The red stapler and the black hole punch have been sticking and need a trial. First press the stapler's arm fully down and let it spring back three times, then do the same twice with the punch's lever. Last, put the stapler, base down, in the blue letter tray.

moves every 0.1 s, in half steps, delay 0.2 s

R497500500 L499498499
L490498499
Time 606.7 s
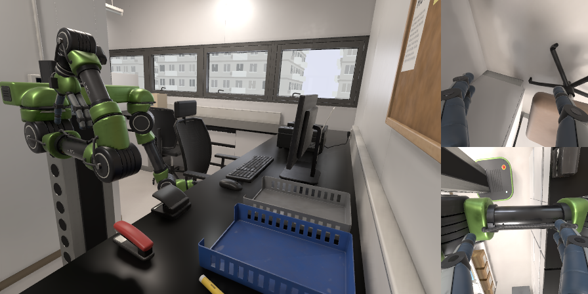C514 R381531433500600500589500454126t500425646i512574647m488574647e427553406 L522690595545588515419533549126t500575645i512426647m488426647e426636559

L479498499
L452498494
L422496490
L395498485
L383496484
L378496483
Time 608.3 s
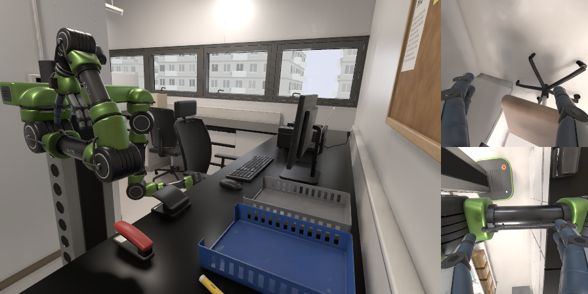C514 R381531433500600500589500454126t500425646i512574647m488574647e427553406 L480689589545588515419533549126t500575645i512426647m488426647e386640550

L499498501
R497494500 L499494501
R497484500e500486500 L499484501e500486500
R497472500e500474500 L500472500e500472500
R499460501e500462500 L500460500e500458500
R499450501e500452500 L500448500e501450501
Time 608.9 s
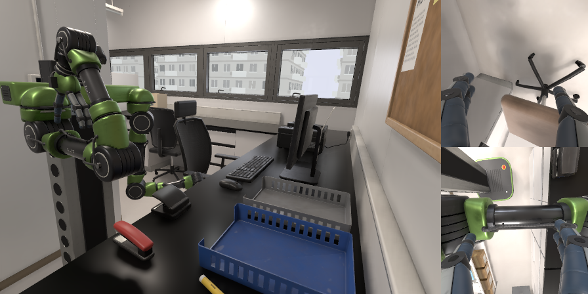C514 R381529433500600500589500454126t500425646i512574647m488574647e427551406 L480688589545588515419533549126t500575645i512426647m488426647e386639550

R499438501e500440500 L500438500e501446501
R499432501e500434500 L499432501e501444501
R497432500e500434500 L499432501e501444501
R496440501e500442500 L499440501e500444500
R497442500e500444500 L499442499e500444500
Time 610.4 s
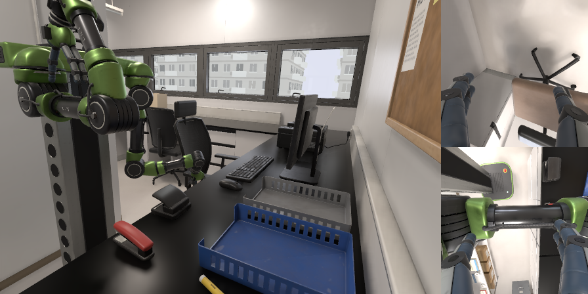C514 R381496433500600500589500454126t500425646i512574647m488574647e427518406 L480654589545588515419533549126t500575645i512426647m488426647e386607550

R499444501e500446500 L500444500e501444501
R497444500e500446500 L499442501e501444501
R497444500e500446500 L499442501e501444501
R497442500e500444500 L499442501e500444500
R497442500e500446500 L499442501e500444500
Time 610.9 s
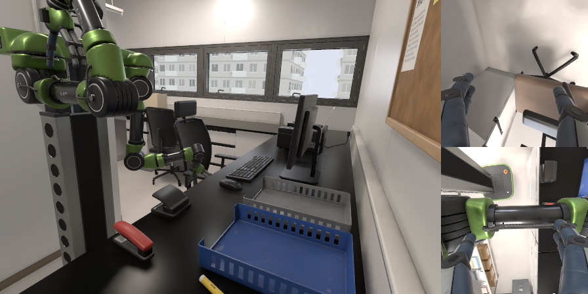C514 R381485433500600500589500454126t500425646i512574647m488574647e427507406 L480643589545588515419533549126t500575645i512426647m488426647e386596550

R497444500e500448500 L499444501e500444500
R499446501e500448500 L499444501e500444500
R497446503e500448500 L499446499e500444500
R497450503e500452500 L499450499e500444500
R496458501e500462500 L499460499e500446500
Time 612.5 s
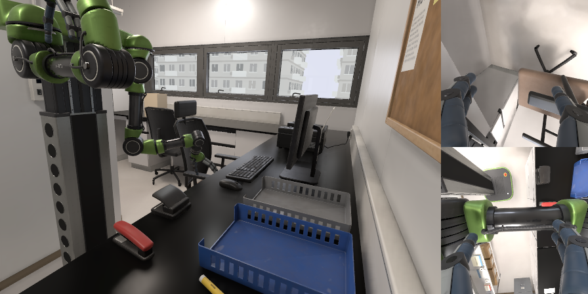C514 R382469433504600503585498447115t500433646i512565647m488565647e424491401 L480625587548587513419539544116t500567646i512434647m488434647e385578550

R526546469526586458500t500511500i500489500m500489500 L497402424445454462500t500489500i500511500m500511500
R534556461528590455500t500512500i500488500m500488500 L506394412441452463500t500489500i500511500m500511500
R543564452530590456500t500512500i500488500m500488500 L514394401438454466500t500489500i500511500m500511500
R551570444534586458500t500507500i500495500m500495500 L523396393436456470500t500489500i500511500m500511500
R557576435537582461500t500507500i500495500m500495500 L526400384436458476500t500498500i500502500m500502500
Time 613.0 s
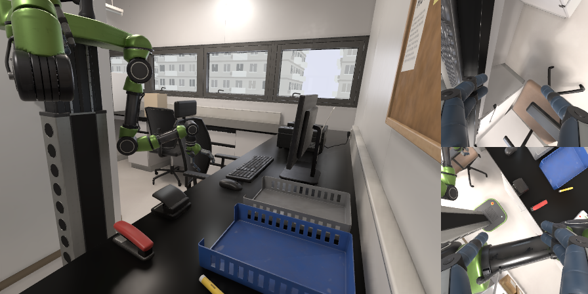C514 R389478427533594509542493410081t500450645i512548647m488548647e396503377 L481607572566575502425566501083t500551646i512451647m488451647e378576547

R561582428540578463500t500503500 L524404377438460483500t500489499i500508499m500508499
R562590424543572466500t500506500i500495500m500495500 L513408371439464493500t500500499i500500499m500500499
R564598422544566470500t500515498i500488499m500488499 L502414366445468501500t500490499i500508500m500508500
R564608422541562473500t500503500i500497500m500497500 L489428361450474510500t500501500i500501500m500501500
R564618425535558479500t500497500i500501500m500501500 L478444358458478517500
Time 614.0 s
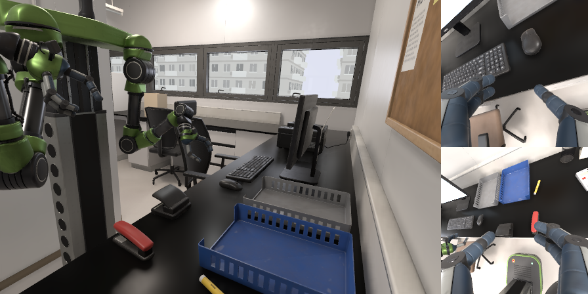C514 R414518398569573499462535415065t500458646i512541646m488541646e361566409 L479579520566574486438543434066t500542645i512459646m488459646e383577557

R534650477483528514500 L444492353482492527500
R527650485477522520500 L441492353483490523500
R521648490474516523500 L440492354484490521500
R517646494473512524500 L440494360486488520500
R513640499472508523500 L441494364487488518500
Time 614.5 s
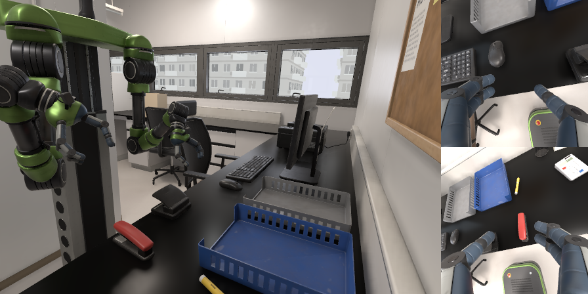C514 R420547392561577479443523421066t500458646i512541646m488541646e355577437 L469578492554582481437524426066t500542645i512459646m488459646e393578557

R508632500472504523500 L442494371487488516500
R507624501472500523500 L445494380489490511500
R504608501474498520500 L449494395490490510500
R503590503479496518500 L458494412491492508500
R500560503486498511500 L471496442494494506500
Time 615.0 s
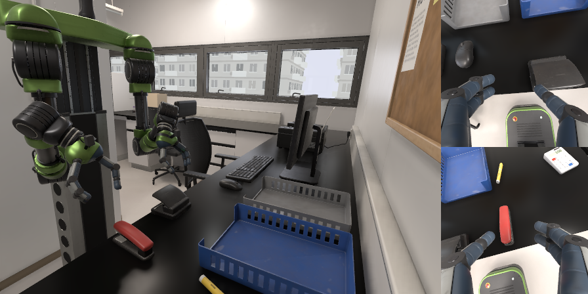C514 R422573391548580463439500421066t500458646i512541646m488541646e346579456 L458577467548585479442513420066t500542645i512459646m488459646e401578549

R500532503 L483498469
hold
hold
hold
hold
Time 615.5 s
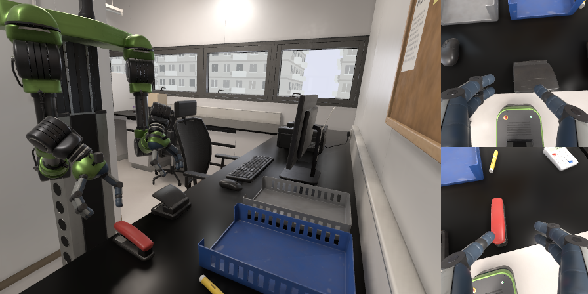C514 R423581391544579458440492420066t500458646i512541646m488541646e343578460 L454577459546586478444509418066t500542645i512459646m488459646e402578545

hold
hold
L499498504
R499496504
hold
hold
R499498501
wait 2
R497524492
R496546482
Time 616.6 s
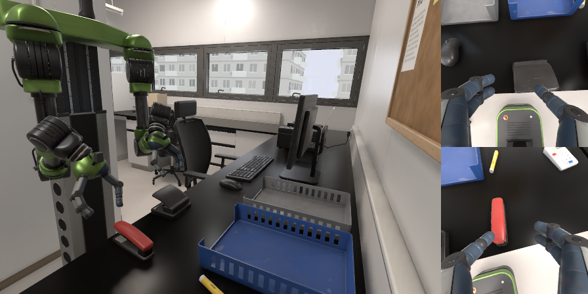C514 R423580391544579459440492420066t500458646i512541646m488541646e343578460 L454577460546586478444509418066t500542645i512459646m488459646e402578545

R496562482
R499564487
R499564496
R499562501
R497556503
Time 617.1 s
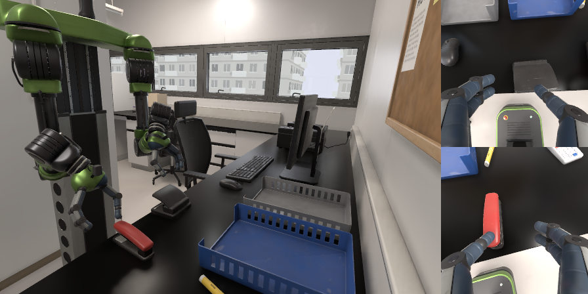C514 R422591388545579459440492420066t500458646i512541646m488541646e341578462 L454577460546586478444509418066t500542645i512459646m488459646e402578545

R499552501
R499542499
hold
Rt500497501
hold
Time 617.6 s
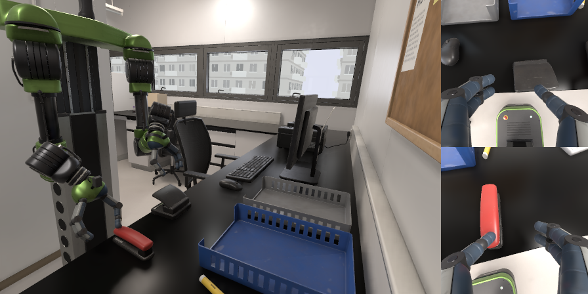C514 R422596389547578459440494420064t500460645i512541646m488541646e340578465 L454576460546586478444509418066t500542645i512459646m488459646e402578545

hold
R501508499t500496501
R501488499t500496502
R501466499t500496502
R501448499t500496502
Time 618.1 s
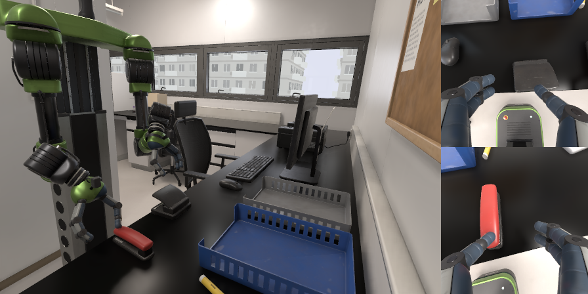C514 R422596389547579460440495420064t500459645i512541646m488541646e340578465 L454577460546586478444509418066t500542645i512459646m488459646e402578545

R500454500t500496501
R500466503
R500490503t500500499
R497516503t500502499
R499540501
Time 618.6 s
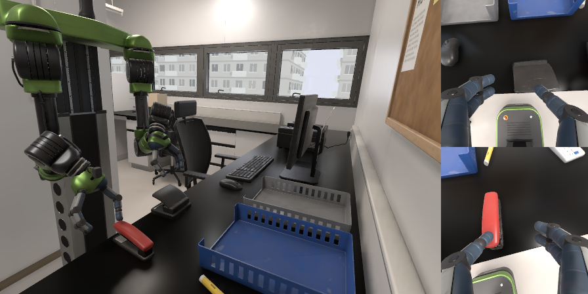C514 R422589388545579459440492420068t500455646i512541646m488541646e342578462 L454577459546586478444509418066t500542645i512459646m488459646e402578545

R499552501
R499552501t500501500
R499552501
R500542497
hold
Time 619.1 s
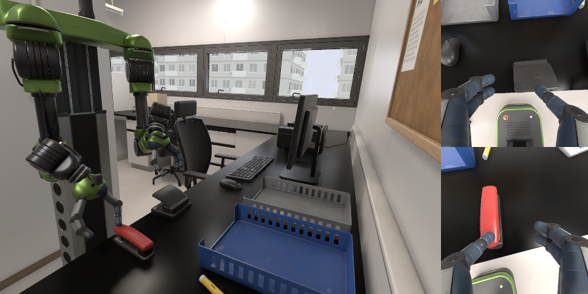C514 R422596389546579459441493420065t500459645i512541646m488541646e340578465 L454576460546586478444509418066t500542645i512459646m488459646e402578545

R501512496t500498501
R501490496
R501466496
R500448497t500498501
R500452500t500498501
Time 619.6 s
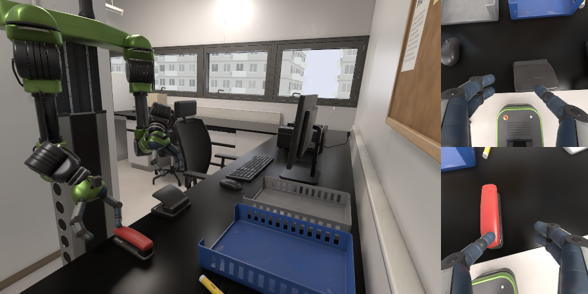C514 R422594389546579460440494420065t500458645i512541646m488541646e341578464 L454577460546586478444509418066t500542645i512459646m488459646e402578545

R499466501
R499490501t500500501
R497516503t500501500
R499540501
R499554501
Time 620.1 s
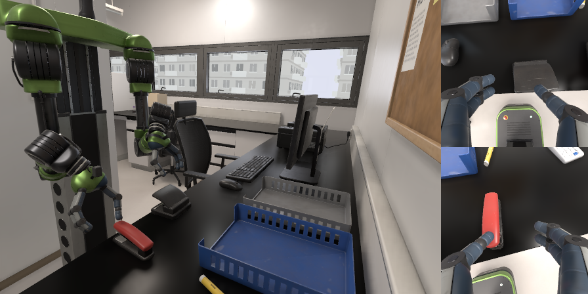C514 R422590388545579459440492420067t500457646i512541646m488541646e342578462 L454577460546586478444509418066t500542645i512459646m488459646e402578545

R499554501
R499552501
R501542499
R500530497
R500508497
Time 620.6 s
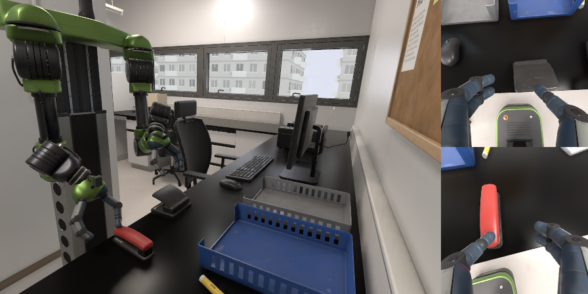C514 R422596389547579459441494420064t500460645i512541646m488541646e340578465 L454576460546586478444509418066t500542645i512459646m488459646e402578545

R501482496t500497501
R501450496t500497501
R500428497t500497501
R499440501t500497501
R497458503t500499500
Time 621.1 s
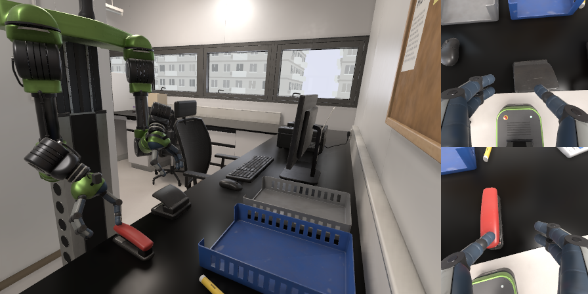C514 R422591388545579460440494420066t500458645i512541646m488541646e342578462 L454577459546586478444509418066t500542645i512459646m488459646e402578545

Rt500501500
R499490501
hold
hold
L501524493
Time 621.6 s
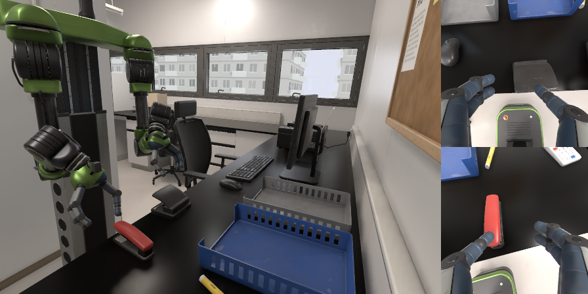C514 R422586388544579459440492420066t500457646i512541646m488541646e343578461 L454577460546586478444509418066t500542645i512459646m488459646e402578545

L501548487
L501564490
L500568494
L499568499
L499566501
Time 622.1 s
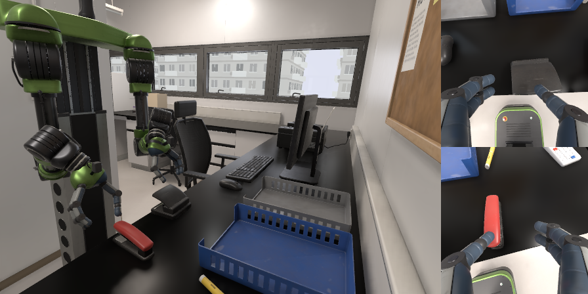C514 R422586388544579459440492420066t500457646i512541646m488541646e343578461 L455585458546586478444509418066t500542645i512459646m488459646e400578548

L499560501
L500556503
L501544501
Lt500501501
hold
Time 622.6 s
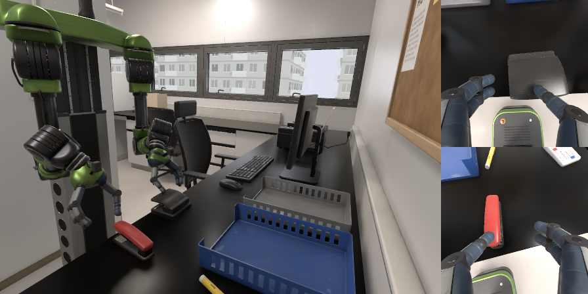C514 R422586388545579458440492420066t500457646i512541646m488541646e343578461 L454593457546586476443507418064t500540644i512459646m488459646e398579553

Lt500503502
hold
Lt500504502
L504524504t500505502
R507500499 L504508504
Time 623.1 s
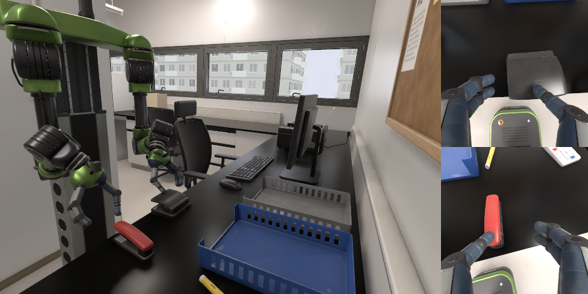C514 R422586389545579458440492420066t500457646i512541646m488541646e343578461 L454593457545585474443505418063t500540645i512459646m488459646e397579553

R516502499501498499500 L506488503t500505502
R528504497500498497500 L504464501t500505502
R541506496500496494500 L503446500
R547506496500496492500 L499450501t500504501
R550506496500496492500 L497462503
R551506497501496490500 L497490503t500500499
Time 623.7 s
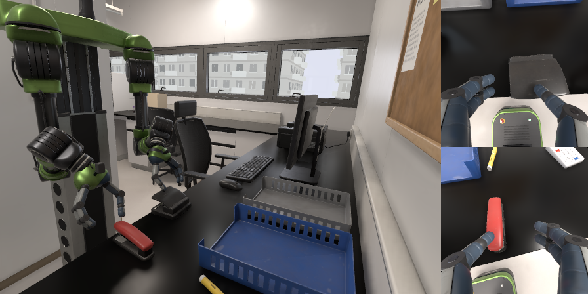C514 R427587388546579459441493420066t500457646i512541646m488541646e344579458 L455588457545586477444507418067t500543647i512459646m488459646e400579550

R554506497 L497516503t500497499
R554508497503496492500 L499544501t500497499
R554506497501496490500 L499556501t500498499
R550506496 L500558503
R545506497500496492500 L499554504
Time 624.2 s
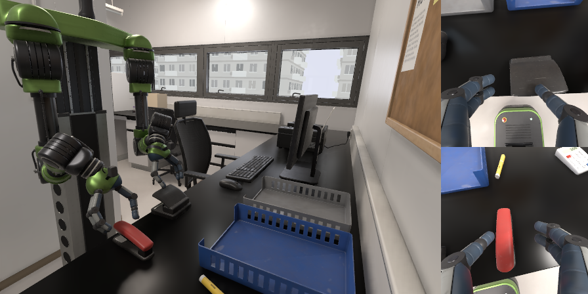C514 R437588387551576461443497418066t500457646i512541646m488541646e347579454 L455589457546586478444509418066t500543646i512459646m488459646e399579550

R535504499 L501544504
R524504499 L503532503
R516502499 L504508504
L504478504t500502502
L503446503
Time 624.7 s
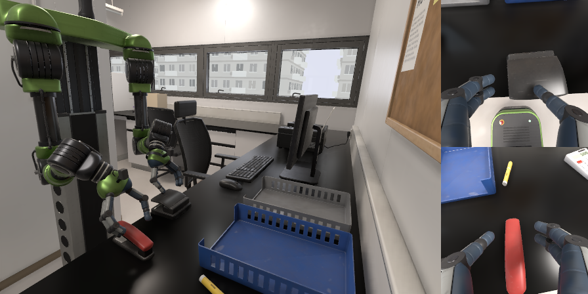C514 R444589386555574462444500417066t500457646i512541646m488541646e350578452 L454593457545585475443506418064t500541644i512459646m488459646e397579553

L503424503
L499434504t500501501
hold
Lt500500499
Lt500499499
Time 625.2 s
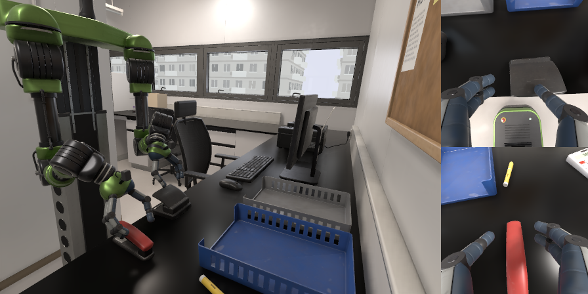C514 R446589386555574463444500417066t500457646i512541646m488541646e350579451 L455584458546586478444509418066t500543646i512459646m488459646e401578548

hold
L499498501
R499500501
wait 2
R497500503 L497498500
hold
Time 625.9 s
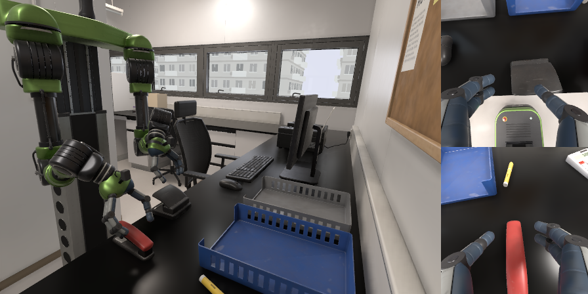C514 R445589386555574463444500417066t500457646i512541646m488541646e350578451 L455582458546586478444509418066t500542645i512459646m488459646e401578547

hold
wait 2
R499518501t500508500i500492500m500492500 L500492503
R499536501t500512500i500488500m500488500 L501484507
R500552503t500512500i500488500m500488500 L506468517
R500556503t500512500i500488500m500488500 L511456525
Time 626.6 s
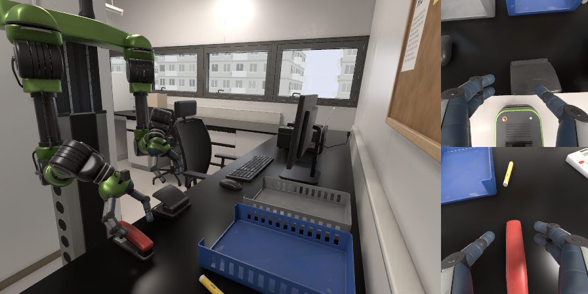C514 R445591386555574463444500417059t500461646i512537646m488537646e349579452 L454582458546586478444509418066t500542645i512459646m488459646e401578546

R500548503t500513500i500488500m500488500 L517450537
R499536501t500513500i500488500m500488500 L521450544
Rt500502499 L522456545
Rt500509496i500497498m500495498 L520464542
R497510500t500519492i500491496m500492496 L517472534
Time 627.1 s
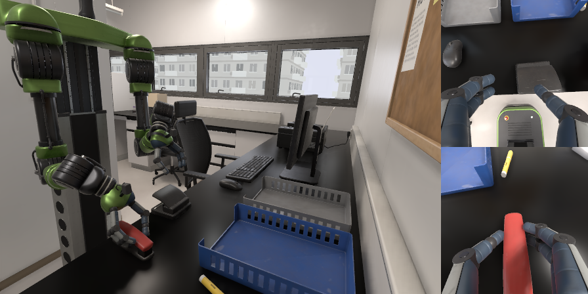C514 R446599386556574463445500417029t500475647i512521647m488521647e348579454 L457573463546586478444509418066t500542645i512459646m488459646e403578545

Rt500526489i500486494m500488494 L511482523
Rt500524490 L506488514
R496504501i500484495m500486495
R494492500t500523491
R494476500
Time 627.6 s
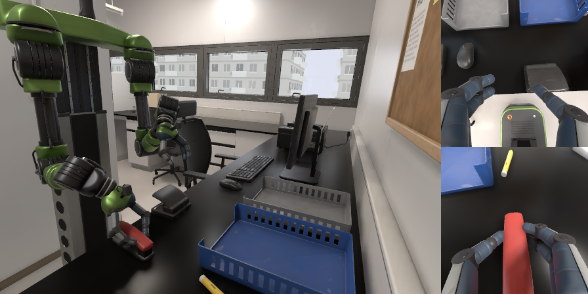C514 R446600386556574462444499417026t500477644i512521645m488520646e348579454 L460569469546586478444509418066t500542645i512459646m488459646e404578544

R496450501
R499426501
R499434501
hold
R497480503
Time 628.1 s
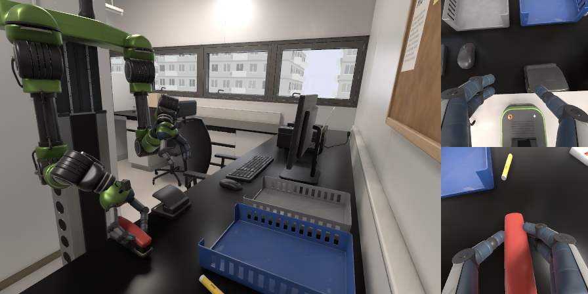C514 R445593386556574462444500417026t500478644i512522646m488521646e349579452 L460569468546586478444509418066t500542645i512459646m488459646e404578544

hold
hold
hold
hold
Rt500521492i500482494m500484494
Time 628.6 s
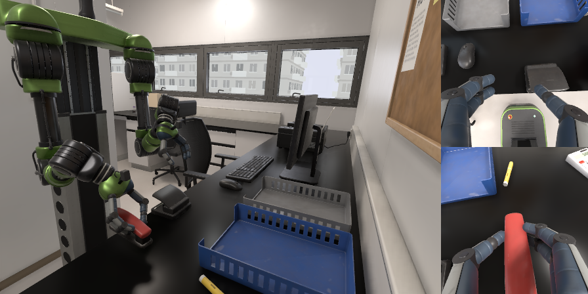C514 R445589386556574463444500417026t500478644i512522646m488521646e350579452 L460569469546586478444509418066t500542645i512459646m488459646e404578544

R500496503
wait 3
R513490501500498500500
R531480500
R566464499500496500500
R599452500500496500500
R627448500500494500500
R641452500500494500500
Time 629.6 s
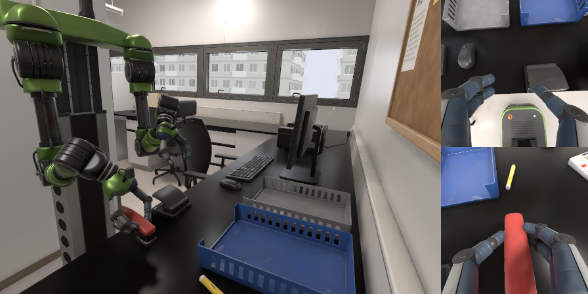C514 R451586386556574463445500416026t500478644i512522646m488521646e356578446 L460569469546586478444509418066t500542645i512459646m488459646e404578544

R647464501500494500500
R648474502501494499500
R651484502501494499500
R651490502501492499500
R653494501499492499500
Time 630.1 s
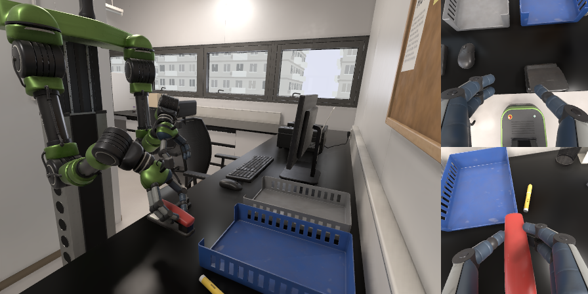C514 R479580385557575466449500414026t500478644i512522646m488521646e376572435 L460569469546586478444509418066t500542645i512459646m488459646e404578544

R653496501
R653496501499494499500
R650500501500494500500
R646516499500494500500
R636538500
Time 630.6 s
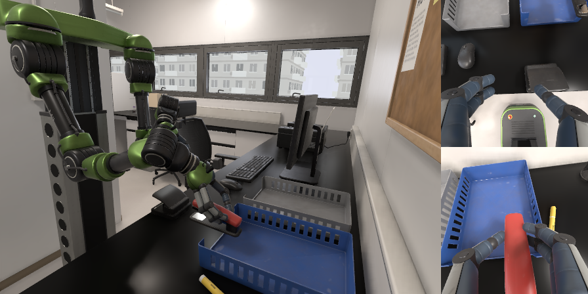C514 R509579385559574468452500412026t500478644i512522646m488521646e398559427 L460569469546586478444509418066t500542645i512459646m488459646e404578544

R607562500
R575578502
R538582502
R516574501m500483493
R503556500
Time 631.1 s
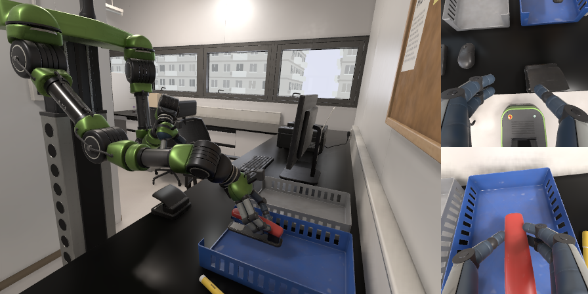C514 R533589385559575470454500411026t500478644i512522646m488521646e414542423 L460569469546586478444509418066t500542645i512459646m488459646e404578545

R497538500
R497520500
hold
hold
hold
